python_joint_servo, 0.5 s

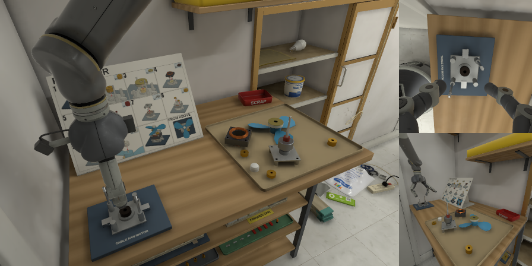R joints -37 64 16 69 -36 57 42, 543 491 120, 3 0 -100, 100 1 3, 66, tips 0 -45 176, 30 125 156, 0 44 178, -30 125 157. Torso joints 904. Base. Camera 117 463 488, 78 -32 -55, -41 -91 -5
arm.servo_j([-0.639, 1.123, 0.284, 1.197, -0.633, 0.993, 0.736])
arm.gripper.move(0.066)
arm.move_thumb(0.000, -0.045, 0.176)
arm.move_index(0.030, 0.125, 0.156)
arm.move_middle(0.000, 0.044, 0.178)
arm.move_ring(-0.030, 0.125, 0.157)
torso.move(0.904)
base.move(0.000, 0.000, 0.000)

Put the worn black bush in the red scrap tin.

arm.servo_j([-0.653, 1.223, 0.268, 1.143, -0.626, 0.934, 0.756])
arm.gripper.move(0.050)
arm.move_thumb(0.000, -0.037, 0.176)
arm.move_index(0.030, 0.125, 0.157)
arm.move_middle(0.000, 0.034, 0.178)
